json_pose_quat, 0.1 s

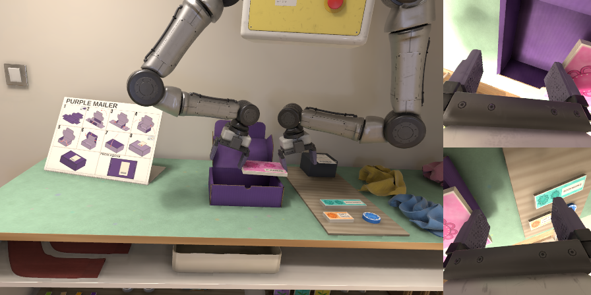R 145 -50 130, 9 -29 -95, 30 -90 30, 92. L 65 190 132, -9 28 -96, 30 -91 -29, 93. Base. Camera -879 -10 466, 93 22 -29, 25 -97 7
{"right": {"position": [0.145, -0.050, 0.130], "rotation": [0.152, 0.976, 0.156, 0.021], "gripper": 0.092}, "left": {"position": [0.065, 0.190, 0.132], "rotation": [0.146, -0.976, -0.159, 0.025], "gripper": 0.093}, "base": [0.000, 0.000, 0.000]}

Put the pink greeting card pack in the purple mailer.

{"right": {"position": [0.129, -0.003, 0.120], "rotation": [0.146, 0.976, 0.159, 0.020], "gripper": 0.094}, "left": {"position": [0.051, 0.233, 0.122], "rotation": [0.141, -0.977, -0.159, 0.024], "gripper": 0.094}}
